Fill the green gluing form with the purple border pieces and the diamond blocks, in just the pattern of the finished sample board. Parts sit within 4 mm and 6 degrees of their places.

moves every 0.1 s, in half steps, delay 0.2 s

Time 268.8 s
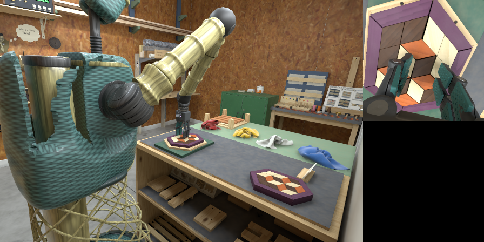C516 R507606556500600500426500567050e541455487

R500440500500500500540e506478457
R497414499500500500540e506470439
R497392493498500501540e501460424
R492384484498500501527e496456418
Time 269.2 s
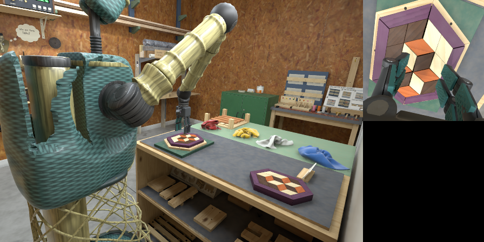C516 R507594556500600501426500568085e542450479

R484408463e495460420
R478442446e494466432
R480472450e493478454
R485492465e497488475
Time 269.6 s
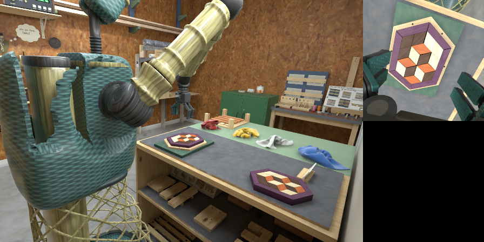C516 R504574549500600501426500567112e541442462

R491502482
hold
hold
hold
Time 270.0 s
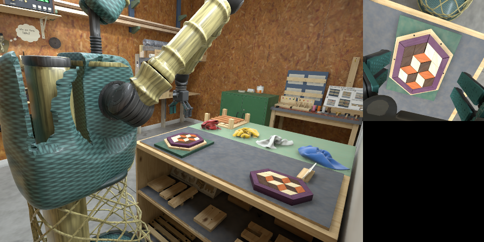C516 R502573544500600500426500567112e540440458

hold
hold
hold
hold
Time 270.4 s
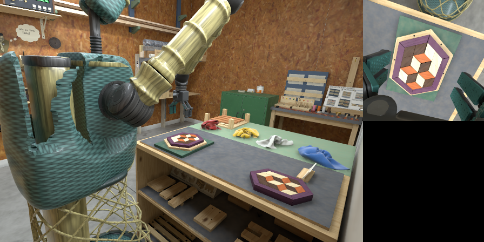C516 R502573544500600500426500568112e540440459

hold
hold
hold
hold
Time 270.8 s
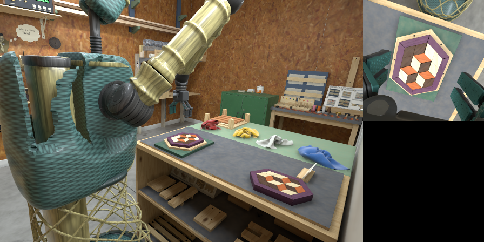C516 R502573544500600500426500568112e540440459

done
